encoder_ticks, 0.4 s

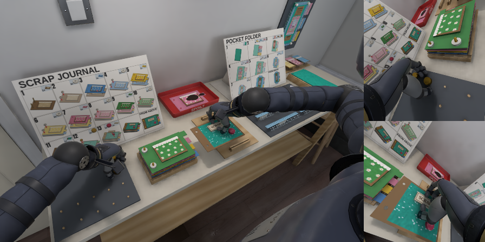R joints 69 56 -76 132 44 -85 73, 468 -182 87, 0 -1 -100, 100 1 0, 12, tips 18 28 107, 18 64 108, 7 45 63, -10 43 56, -22 42 51. L joints 63 59 -76 110 70 -50 7, 512 189 21, -2 -1 -100, -72 70 1, 38, tips 15 -20 125, 24 -73 125, 6 -73 125, -9 -40 66, -21 -39 60. Torso joints 604. Base. Camera 106 206 598, 61 -39 -69, -50 -86 6
2834,2686,1186,3549,2545,1085,2883,12,18,28,107,18,64,108,7,45,63,-10,43,56,-22,42,51,2760,2720,1189,3302,2849,1483,2132,38,15,-20,125,24,-73,125,6,-73,125,-9,-40,66,-21,-39,60,604,0,0,2048

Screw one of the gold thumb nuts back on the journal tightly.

2878,2454,1152,3450,2527,979,2965,0,18,34,104,20,55,104,7,45,63,-10,42,56,-21,42,51,2761,2719,1189,3301,2851,1482,2132,38,15,-20,125,24,-73,126,6,-74,125,-10,-40,66,-21,-39,60,603,0,0,2048
